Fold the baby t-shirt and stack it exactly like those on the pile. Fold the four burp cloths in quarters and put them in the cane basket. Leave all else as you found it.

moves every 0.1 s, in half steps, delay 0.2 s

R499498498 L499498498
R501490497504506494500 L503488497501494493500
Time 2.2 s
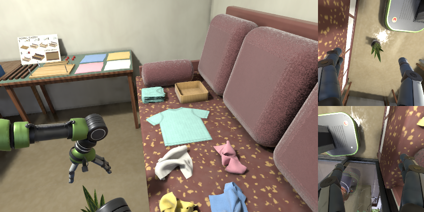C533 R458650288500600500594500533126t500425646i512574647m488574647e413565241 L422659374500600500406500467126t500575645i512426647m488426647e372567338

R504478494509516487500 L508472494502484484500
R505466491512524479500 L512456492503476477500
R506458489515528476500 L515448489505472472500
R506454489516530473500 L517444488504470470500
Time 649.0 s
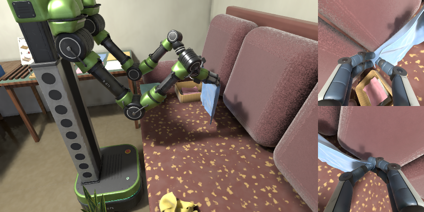C533 R566610467583553519549448430000t500498643i512501646m488502647e463627445 L557610524583555491454559434000t500512646i512501639m488500640e452623548

hold
hold
hold
hold
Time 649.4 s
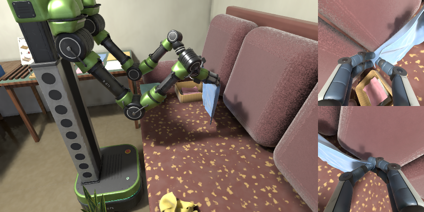C533 R566610467583553519549448430000t500498643i512501646m488502647e463627445 L557610524583555491454559434000t500512646i512501639m488500640e452623548

hold
hold
hold
hold
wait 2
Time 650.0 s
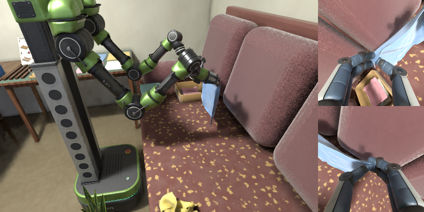C533 R566610467583553519549448430000t500498643i512501646m488502647e463627445 L557610524583555491454559434000t500512646i512501639m488500640e452623548

hold
hold
hold
R493524499499500503500 L494524501499500503500
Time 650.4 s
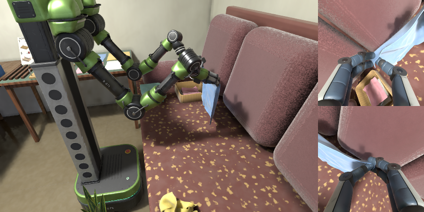C533 R566610467583553519549448430000t500498643i512501646m488502647e463627445 L557610524583555491454559434000t500512646i512501639m488500640e452623548

R490548498498500505500 L489548500499500507500
R485570496499500507500 L486570502500500509500
R482574495499500507500 L481574502500500509500
R471570494498500510500 L469570499498502510500
R457562493499500512500 L456564496499502512500
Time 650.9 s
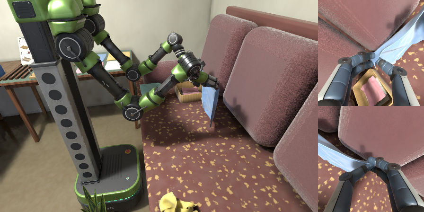C533 R565616467581555519551448431000t500498643i512501646m488502647e460628445 L556616524582557490452558434000t500512646i512501639m488500640e450625549

R446558492498500514500 L447558493499502512500
R441556491498500514500 L443556491499502513500
R441556491498498514500 L441556491498502514500
R443554491498498514500 L441554491498502514500
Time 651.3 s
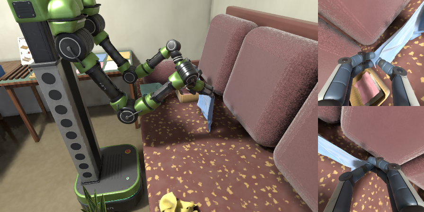C533 R560627466578560518554451431000t500498643i512501646m488502647e453632445 L551627523578562490448554434000t500512646i512501639m488500640e443629549

R444556492498498514500 L442554493498502514500
R444554492498500514500 L442556493498502514500
R439554492497500512500 L439554492499502512500
R436552489497500512500 L437554491499502512500
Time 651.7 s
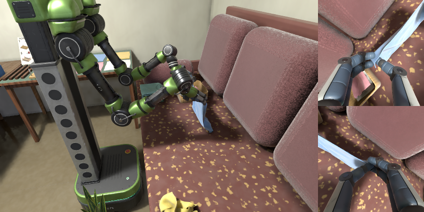C533 R549637464572567518558455432000t500498643i512501646m488502647e444636444 L540637522572568488443549434000t500512646i512501639m488500640e434633550

R434552490498500510500 L434552490498502510500
R434552490498500510500 L434552490498500510500
R434552490498500510500 L434552490500500509500
R434552490498500510500 L434552490500500509500
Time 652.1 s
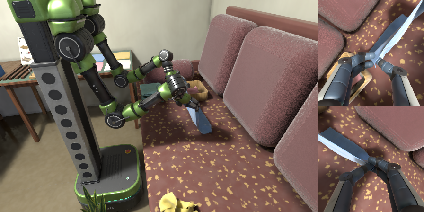C533 R539646463568571517561458433000t500498643i512501646m488502647e434639444 L530646520568572486439545434000t500512646i512501639m488500640e425637550

R434552490498500510500 L434552490500502509500
R434552490498500510500 L434552490498502510500
R431548489 L431548489
R427544489499500507500 L427544489
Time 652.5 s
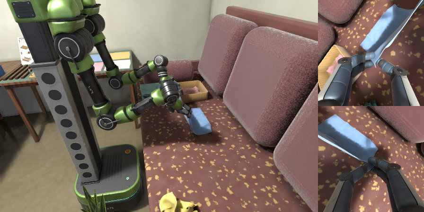C533 R529655461564575516563461433000t500498643i512501646m488502647e424641445 L520655519564576486437541434000t500512646i512501639m488500640e415640551

R424540488499500507500 L424542488500500504500
R423538489499500507500 L423540489
R423540489499500507500 L423540489
R424540488499500507500 L423540489
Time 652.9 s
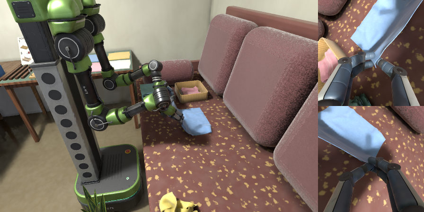C533 R519662459561577516564462433000t500498643i512501646m488502647e415642445 L510662517562577485436539434000t500512646i512501639m488500640e407641553

R426534487499500507500 L424534488499502503500
R427528489499500507500 L427528489
R430524490499500507500 L430524490500502504500
R430522490498500510500 L430524490500500504500
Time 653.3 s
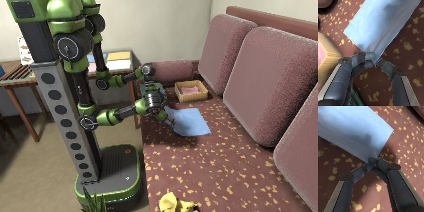C533 R505669457558580516566465434000t500498643i512501646m488502647e400641447 L496669515561578485435538434000t500512646i512501639m488500640e392642556

R431522489498500510500 L430522490500500504500
R433522488498500510500 L434520490
R451516494 L450514492499500503500
R472508495 L472508495
